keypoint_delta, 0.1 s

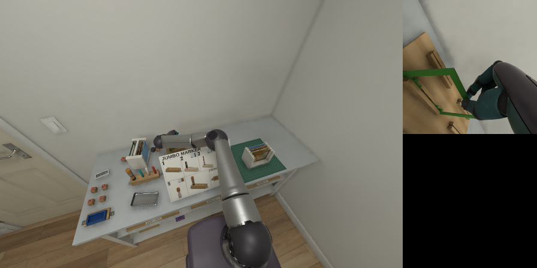R -179 739 674, 53 80 29, -37 -9 92, 0, tips 15 42 124, 16 55 125, 7 44 68, -10 40 61, -21 40 55. Base. Camera 856, 0 71 71, 100 0 0

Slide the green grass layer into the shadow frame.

R500500500t501506498i501495498m500500499r500501499l501500501 B500500500
